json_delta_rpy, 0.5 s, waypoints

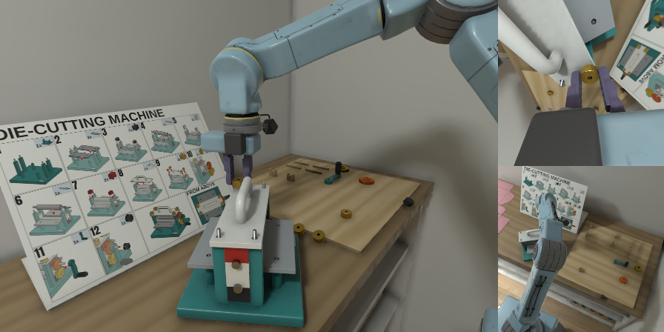R 563 104 146, -1 1 -100, 95 32 0, 24. Base. Camera 227 464 336, 64 -70 -32, -75 -66 -3

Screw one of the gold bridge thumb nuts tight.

{"arm": {"position": {"x": 3.4, "y": 11.1, "z": -1.1}, "rotation": {"roll": -0.5, "pitch": -0.2, "yaw": -60.5}, "grip": 0.25}, "base": {"forward": 0.0, "left": 0.2, "turn_left": 0.0}}
